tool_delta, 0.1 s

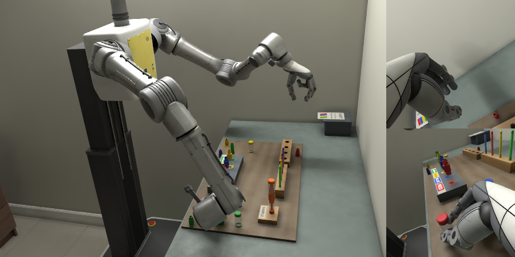R -46 758 1016, -50 65 57, 76 1 65, 6, tips 16 34 134, 17 66 136, 7 48 69, -11 45 61. L 370 536 1366, 0 100 0, -96 0 28, 30, tips 15 -28 134, 26 -73 135, 7 -74 135, -11 -44 71. Camera 793, -4 42 91, 100 10 0

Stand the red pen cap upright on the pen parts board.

R498500501500500500494t500508498i501492498m500500500r500500500 L500500500500500500499t500499500i500501500m500501500r500500499
